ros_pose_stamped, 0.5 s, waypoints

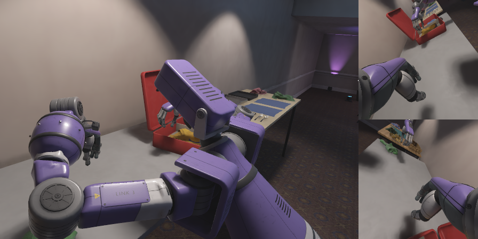R 470 -333 182, 5 7 -100, 57 81 9, 30, tips 15 25 124, 21 69 125, 4 69 125, -13 69 122. L 486 156 193, 0 0 -100, -34 94 0, 34, tips 15 -22 125, 20 -71 126, 4 -71 125, -13 -72 121. Base. Camera -97 714 604, 41 -86 -31, -88 -46 9
right_pose: {position: {x: 0.4696, y: -0.3331, z: 0.1820}, orientation: {x: 0.302, y: 0.952, z: 0.042, w: 0.014}}
right_gripper: {position: 0.0295}
right_thumb: {thumb_x: 0.0151, thumb_y: 0.0246, thumb_z: 0.1243}
right_index: {index_x: 0.0212, index_y: 0.0691, index_z: 0.1254}
right_middle: {middle_x: 0.0042, middle_y: 0.0693, middle_z: 0.1253}
right_ring: {ring_x: -0.0129, ring_y: 0.0694, ring_z: 0.1217}
left_pose: {position: {x: 0.4859, y: 0.1558, z: 0.1928}, orientation: {x: -0.171, y: 0.985, z: -0.001, w: 0.002}}
left_gripper: {position: 0.0340}
left_thumb: {thumb_x: 0.0150, thumb_y: -0.0223, thumb_z: 0.1249}
left_index: {index_x: 0.0205, index_y: -0.0711, index_z: 0.1255}
left_middle: {middle_x: 0.0042, middle_y: -0.0714, middle_z: 0.1250}
left_ring: {ring_x: -0.0125, ring_y: -0.0715, ring_z: 0.1213}
base: {forward: 0.0000, left: 0.0000, turn_left: 0.000}

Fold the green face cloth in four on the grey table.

right_pose: {position: {x: 0.4695, y: -0.3327, z: 0.1822}, orientation: {x: 0.302, y: 0.952, z: 0.042, w: 0.015}}
right_gripper: {position: 0.0297}
right_thumb: {thumb_x: 0.0154, thumb_y: 0.0245, thumb_z: 0.1243}
right_index: {index_x: 0.0212, index_y: 0.0692, index_z: 0.1255}
right_ring: {ring_x: -0.0129, ring_y: 0.0687, ring_z: 0.1216}
left_pose: {position: {x: 0.4859, y: 0.1562, z: 0.1928}, orientation: {x: -0.171, y: 0.985, z: -0.001, w: 0.002}}
left_gripper: {position: 0.0342}
left_thumb: {thumb_x: 0.0150, thumb_y: -0.0222, thumb_z: 0.1249}
left_index: {index_x: 0.0205, index_y: -0.0716, index_z: 0.1253}
left_middle: {middle_x: 0.0043, middle_y: -0.0713, middle_z: 0.1250}
left_ring: {ring_x: -0.0126, ring_y: -0.0720, ring_z: 0.1213}
base: {forward: -0.0024, left: 0.0566, turn_left: 0.022}
